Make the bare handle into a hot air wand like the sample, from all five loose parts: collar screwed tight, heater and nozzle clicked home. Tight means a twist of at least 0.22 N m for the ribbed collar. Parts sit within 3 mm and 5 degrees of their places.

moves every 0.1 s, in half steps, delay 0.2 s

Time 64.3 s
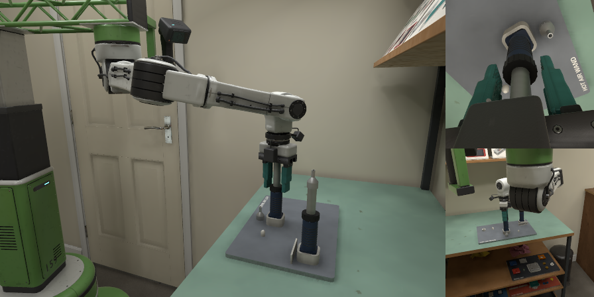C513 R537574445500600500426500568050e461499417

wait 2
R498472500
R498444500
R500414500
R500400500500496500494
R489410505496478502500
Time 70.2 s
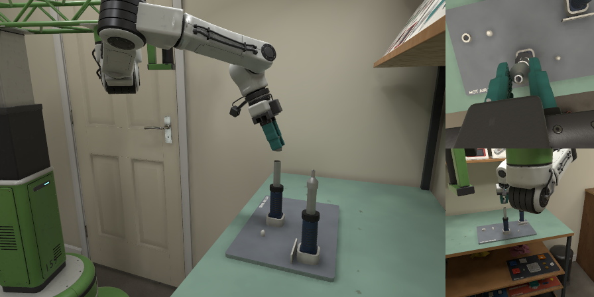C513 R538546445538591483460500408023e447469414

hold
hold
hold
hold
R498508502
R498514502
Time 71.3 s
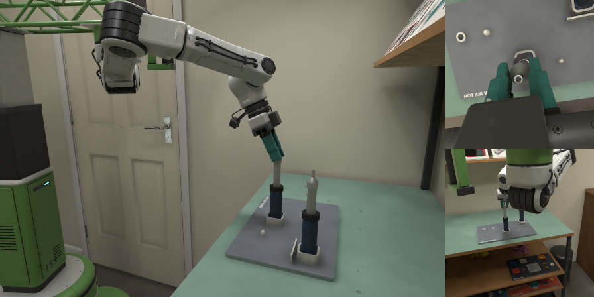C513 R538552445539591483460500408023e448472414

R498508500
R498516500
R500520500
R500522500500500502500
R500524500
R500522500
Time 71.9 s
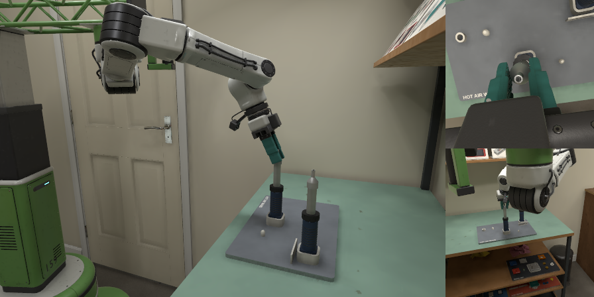C513 R538554445539590483460500408023e449474414

R500520500
R500516500
R498506500
R498498500
R498490500
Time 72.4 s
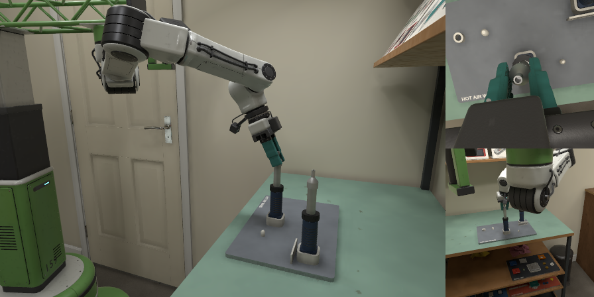C513 R538556445539590483460500408023e449474414

R500484500
R500486500
hold
hold
R500506500
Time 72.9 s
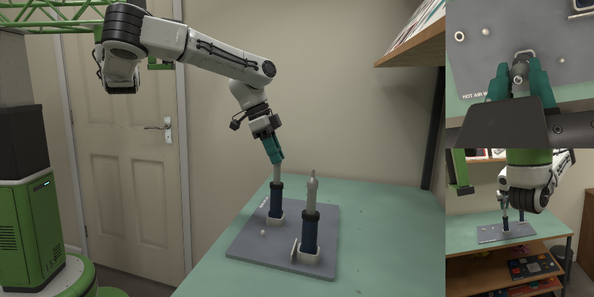C513 R538554445538591483460500408023e449473414

R500512500500500500519
R500510500
hold
R498500500
hold
hold
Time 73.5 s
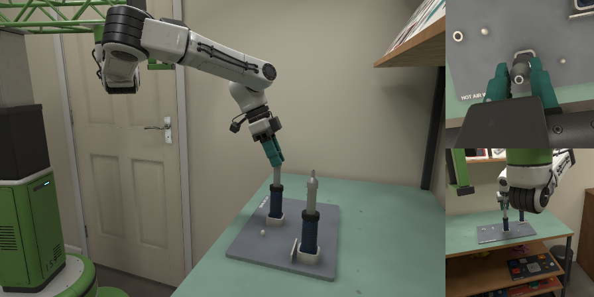C513 R538556445538591483460500408035e449474414

R498496500
R496480500
R492460503
R485438508
R473424511
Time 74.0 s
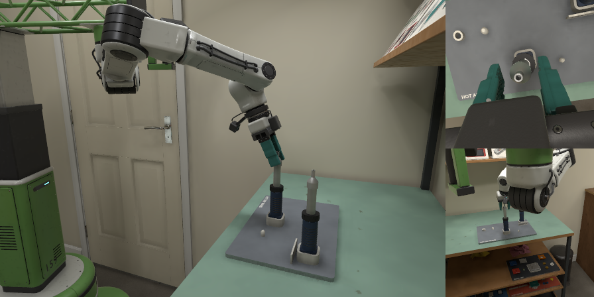C513 R537553445538591483460500408042e448472414

R458426519e459468495
R448440522e456488489
R452458520e463490492
R465474514
R481488508
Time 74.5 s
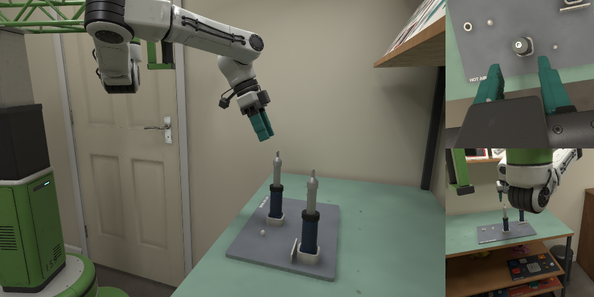C513 R527536450538591483460500408042e438464413

hold
hold
hold
hold
hold
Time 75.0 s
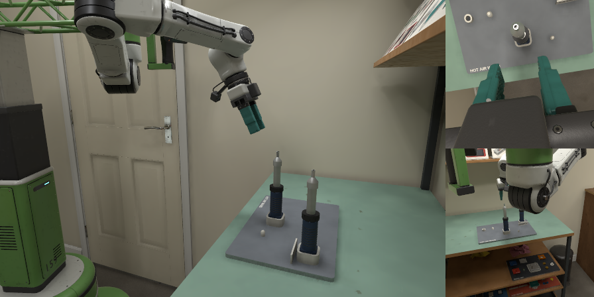C513 R524533451538591483460500408042e436463413

hold
hold
hold
hold
hold
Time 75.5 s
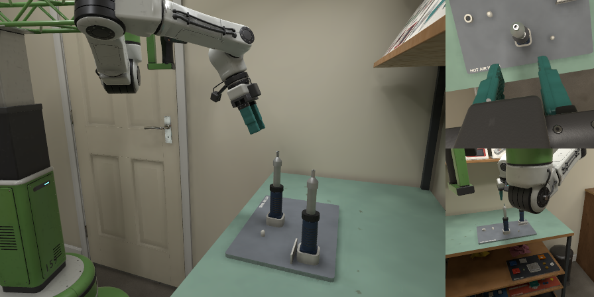C513 R524533451538591483460500408042e436463413

done
